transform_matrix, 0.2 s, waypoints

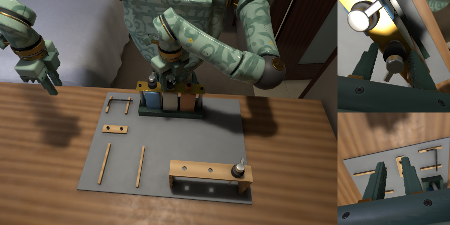R 498 -277 236, 1 -1 -100, -100 -9 -1, 25. L 364 36 160, 0 0 -100, -73 68 0, 47. Base. Camera 853 119 695, -57 -11 -82, -17 99 -1
right matrix: 0.086 -0.996 0.012 0.498 -0.996 -0.086 -0.006 -0.277 0.007 -0.012 -1.000 0.236; gripper: 0.025
left matrix: -0.681 -0.732 -0.003 0.364 -0.732 0.681 -0.001 0.036 0.003 0.002 -1.000 0.160; gripper: 0.047
base: 0.000 0.000 0.000

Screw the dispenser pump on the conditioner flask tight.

right matrix: 0.086 -0.996 0.013 0.498 -0.996 -0.086 -0.006 -0.277 0.007 -0.012 -1.000 0.236
left matrix: -0.668 -0.744 -0.003 0.363 -0.744 0.668 -0.001 0.036 0.003 0.002 -1.000 0.167
